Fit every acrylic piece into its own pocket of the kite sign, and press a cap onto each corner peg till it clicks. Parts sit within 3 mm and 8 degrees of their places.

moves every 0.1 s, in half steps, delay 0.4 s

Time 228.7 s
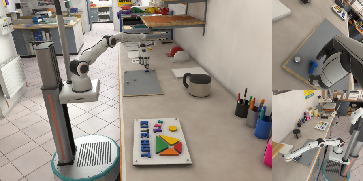C526 R523679753500600499511499401038t521525677i522608678m508561606r486557594l470555585e444601710

R498498496
R498498494
hold
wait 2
R500510498t500506500i500494500
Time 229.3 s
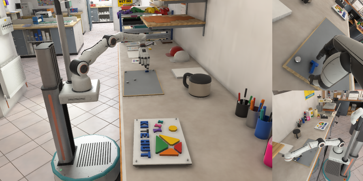C526 R523679753500600499511499401038t521525677i522608678m508561606r486557594l470555585e444601710

R500520498
R498520498t500506500i500494500
R498510498t500505500i499494500
Rt500504500i499494500
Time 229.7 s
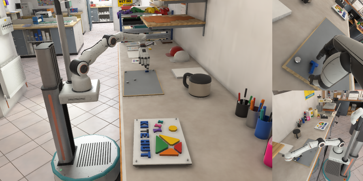C526 R523679753500600499511499401038t521525677i522608678m508561606r486557594l470555585e444601710

R498498498t500504500i499494500
Rt500504500i500493500
Rt500502500i500496499m500501500
Rt501505499i501492498m500501497r500500498l500501498
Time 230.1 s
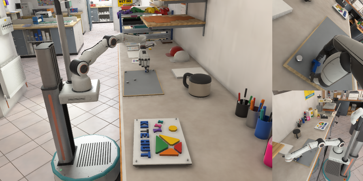C526 R523683753500600499511499401028t521532677i522602678m508561606r486557594l470555585e445602710

Rt501509498i501489497m500499495r500500496l501501496
Rt501510498m500500495r500500496
Rt501512498i501489498m500500495r500500496l501501496
R498496496m500500495r500500496l501501496
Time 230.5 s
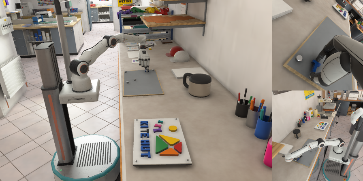C526 R523683753500600499511499401024t521534677i521598679m509561605r486557594l470555585e445602710

R498484490m500500496r500501496
R500470478500498500500m500500496r500501496l500501497
R499458452500492500500m500500496r500501496l500501497
R498458424500488500500m500500496r500501496l500501497
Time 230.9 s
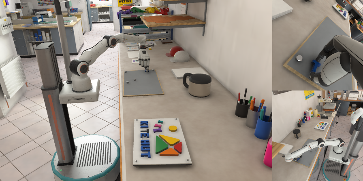C526 R523683753500600499511499401023t521535677i521597678m509562599r486557588l470557579e445602710

R500462402502484500500m500501496r500501496l500501497
R499474390500482500500
R497484382498482500500m500502498r499502498
R497490372498480500500
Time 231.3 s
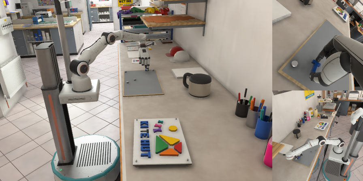C526 R523677746500600499515499401023t521535677i521597678m509562593r486558583l470558575e443594707

R499494364498478500500
R497496366498478500500
R497496364498478498500
R497496362498480498500
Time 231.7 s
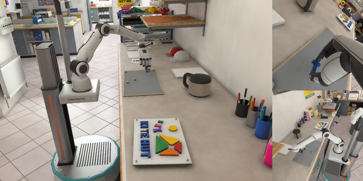C526 R524673722500600500529500404024t521535677i521597678m509563589r486560580l469559573e436573691

R497496362496480498500
R497496364496478498500
R495496364498478498500
R495496366498480498500
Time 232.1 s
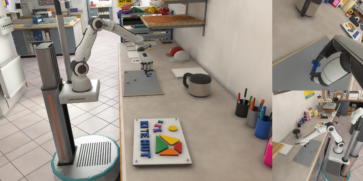C526 R523672693500600501545501411024t521535677i521597678m509564589r486560580l469559573e427560674

R495496364496480498500
R493496362496478498500
R493496362496478498500
R493496360496480498500
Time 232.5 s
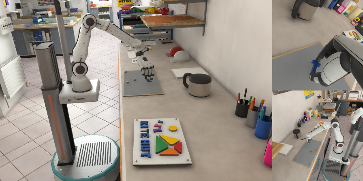C526 R523672664500600501559501419024t521535677i521597678m509564589r486560580l469559573e417553661

R493496362498480498500
R493496366498480498500
R493496374496480498500
R494496394496484498500
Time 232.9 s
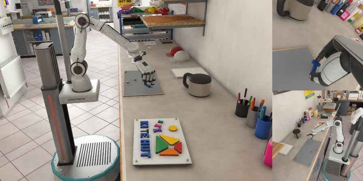C526 R521672635500600501572501431024t521535677i521597678m509564589r486560580l469559573e409550652

R494494408496488498500
R494494416496488498500
R494498424498488500500
R494498426498490500500t500511498
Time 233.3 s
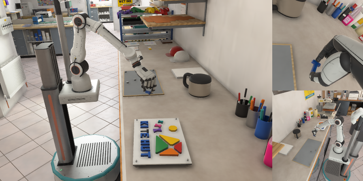C526 R520673609500600501582501443024t521535677i521597678m509564589r486560580l469559573e407550646

R494496430498490498500
R492496432498490498500
R490498426498488498500
R490500420498488498500
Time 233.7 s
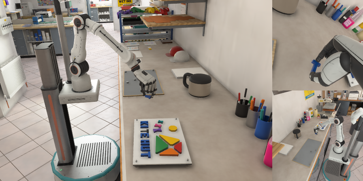C526 R519672591500600501587501451024t521535677i521597678m509564589r486560580l469559573e409551641

R490500412498486500500
R488498398498482500500
R485498376500480500500
R485498368500480500500
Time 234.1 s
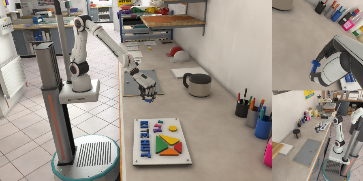C526 R517672576500600500591500458024t521535677i521597678m509564589r486560580l469559573e412552635

R485498368498478498500
R483498368498478498500
R481500370498478498500
R483506376500480498500
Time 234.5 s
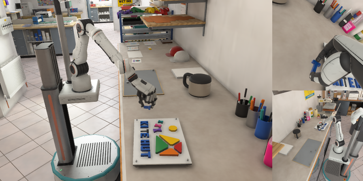C526 R515672552500600500596500471024t521535677i521597678m509564589r486560580l469559573e417557623

R483508388500482500500
R486512408498486500500
R488512432498490498500
R493512460
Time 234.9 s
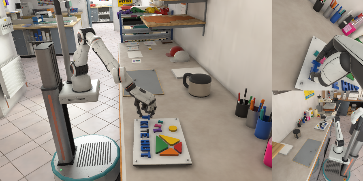C526 R512672524500600500599500488024t521535677i521597678m509564589r486560580l469559573e422569604

R496510478
R500504494
R500500500498500500500
hold
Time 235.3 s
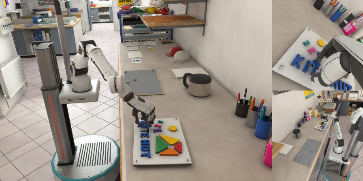C526 R509675505500600501600500498024t521535677i521597678m509564589r486560580l469559573e425585588

hold
hold
hold
R498496504
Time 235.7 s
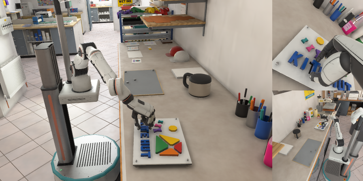C526 R509677503500600500600500498024t521535677i521597678m509564589r486560580l469559573e426588586

R498496506
hold
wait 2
R498502502
R498506504500498500500
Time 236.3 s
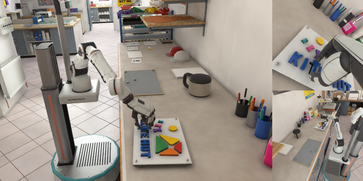C526 R509676504500600500600500498024t521535677i521597678m509564589r486560580l469559573e426587586

R498508504
R498506502
R498506500
R498508502
R498506502
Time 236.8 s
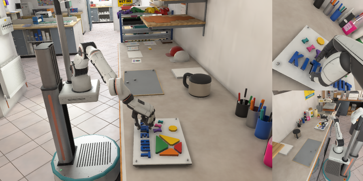C526 R509677504500600500600500498024t521535677i521597678m509564589r486560580l469559573e426587586

hold
hold
R500500502t500508498i501493498
Rt500502500i500498500
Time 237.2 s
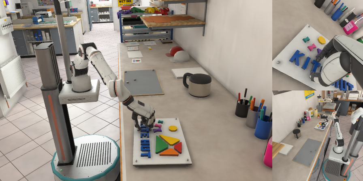C526 R509680504500600500600500499024t521535677i521597678m509564589r486560580l469559573e426588586

R498498502t500499500i500501500
R498494502t500499500i500501500
R498486502t500498500i500502500
R500482502t500498500i500502500
R498486502t500495500i500506500m500499503r500499502l500499502
R498494502m500499508r500499505
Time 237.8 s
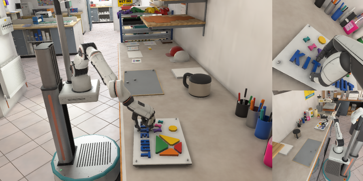C526 R509680504500600500600500499026t521534677i521598678m509564589r486560580l469559573e426588586

Rt501498500i501503500m500499508r500499505l501498507
Rm500500509r500498509l501499504
R498498504t500505500i500495500m500499509r500498510l501498509
R498490516t500505499i500495499r500499507l501499506
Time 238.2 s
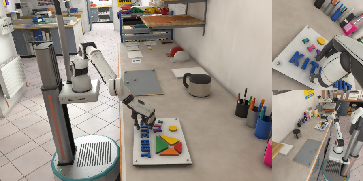C526 R509677504500600500600500499030t520531677i521601678m509564590r486560580l469559573e426587586

R497480532t501509499i501492499m500499500r500501500l501500502
R493476566t500502500i500498500m500500501r500500501l501500501
R490478600500502500500t500503500i500496500m500501500r500500499l500500499
R491484622500504500500t500497500i499501500m500501502r500499502l500499501
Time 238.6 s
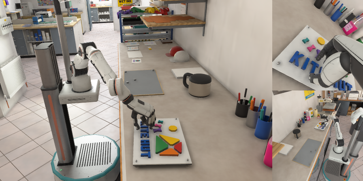C526 R509677505500600500600500499029t521531677i521602678m509562603r486557592l469556582e426587586

R489488630t500498500r500500501l500500501
R489494636500502502500
R489498634502502502500
R489500636502502502500
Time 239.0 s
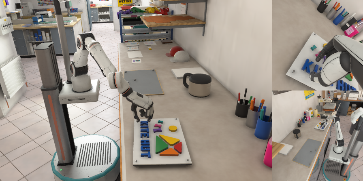C526 R508674517501600500600499498023t521536677i522598678m509561604r486557593l470556584e423575596

R489500632502502500500
R489498636502502500500
R489498636502504502500
R489498636
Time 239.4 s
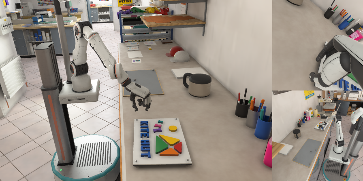C526 R506672546501600499600499495025t521534676i521599678m509562605r486557594l469556585e416560615

R491498634504502500500
R491498634504502500500
R489500632502502500500
R489500632502502500500
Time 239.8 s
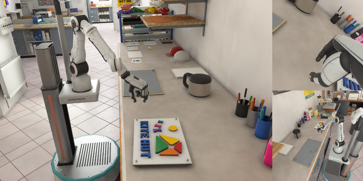C526 R503672579501600498600499492025t521534676i521599678m509562605r486557594l470556585e407552633

R489498628502502500500
R492498610
R494498590504502500500
R496498578
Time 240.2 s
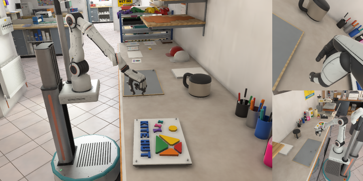C526 R501672604501600499599499490025t521534676i521599678m509562605r486557594l470556585e396548646

R496496574
R496498570
R496498568502502500500
R496498568502504502500
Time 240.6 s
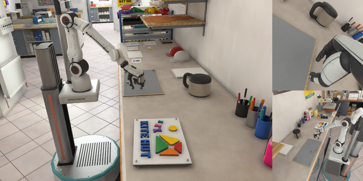C526 R499673630501600499599499488025t521534676i521599678m509562605r486557594l470556585e385548652

R496500570
R496500574
R494500578504502500500
R492500586
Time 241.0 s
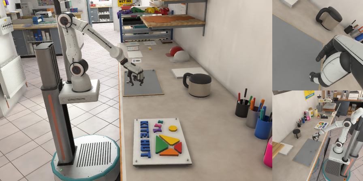C526 R498672644501600499599499487025t521534676i521599678m509562605r486557594l470556585e381548651

R490504608502502500500
R491506624502502500500
R491510628502502502500
R491514616504502502500
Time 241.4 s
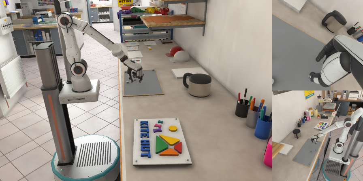C526 R497672660501600499599499485025t521534676i521599678m509562605r486557594l470556585e379549649

R492520594504502502500
R494522570
R495520540
R496516518
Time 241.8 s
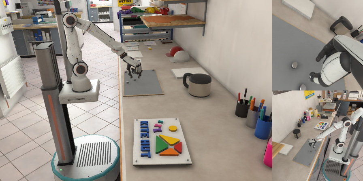C526 R495673686501600498599498483025t521534676i521599678m509562605r486557594l470556585e386548649

hold
hold
hold
hold
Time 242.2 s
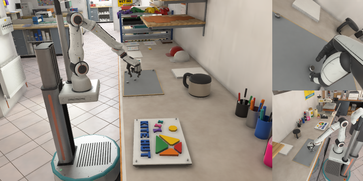C526 R494677699501600499598499482025t521534676i521599678m509562605r486557594l470556585e394548654

hold
R500500498
R500500496
R500500494
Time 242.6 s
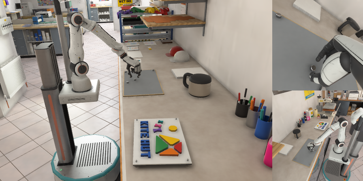C526 R494678700501600500598499482025t521534676i521599678m509562605r486557594l470556585e395548654

R500500496500502500500
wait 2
R498516498t500501500
R498530498t500505500i500496500
R500528498
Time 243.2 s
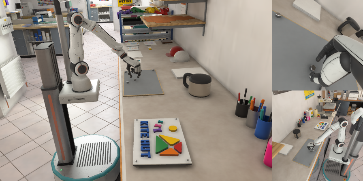C526 R494678699501600500598499482025t521534676i521599678m509562605r486557594l470556585e395548654

R500514498t500504500i500496500
Rt500504500i500496500
Ri500496500
Rt500504500i500495500
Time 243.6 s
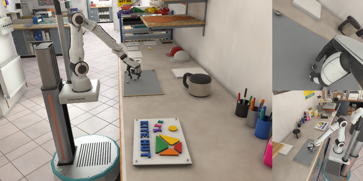C526 R494681699500600500598500482025t521535676i521599678m509562605r486557594l470556585e397549656

Rt500504500i500495500
Rt500504500i500495500
Rt499504500i500495500
Rt499504500i500495500
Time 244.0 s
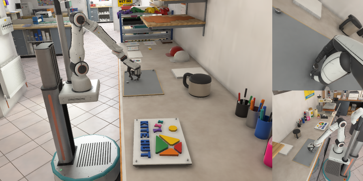C526 R494684699501600500598499482015t522541677i522593678m509562605r486557594l470556585e399549657

Rt500504500i500499500
Rt501502499i501496499r500500499
Rt501505498i501494498m500500496r500500496l501501496
R500496498
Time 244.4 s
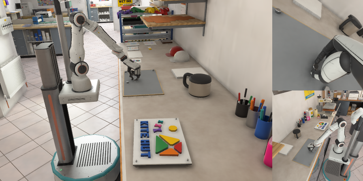C526 R494684699501600500598499482008t522546677i522587678m509562605r486557594l470556585e399549657

R500484492t500506499i500494499m500500495r500500496l501501496
R500470480m500500495r500500496l500501497
R501460450500498500500r500500496l500501497
R502454416500496500500i501494498m500500496r500501496l500501497
R501460390500496500500m500500496r500501496l500501497
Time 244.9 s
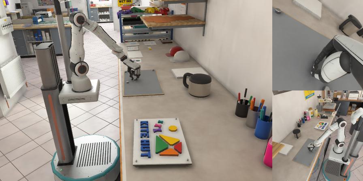C526 R494684699501600500598499482006t522546676i522586678m509562602r486557591l470556581e398549657

R501474380
R501488380498498500500m500500497r499502498
R503494386498496500500
R502498398
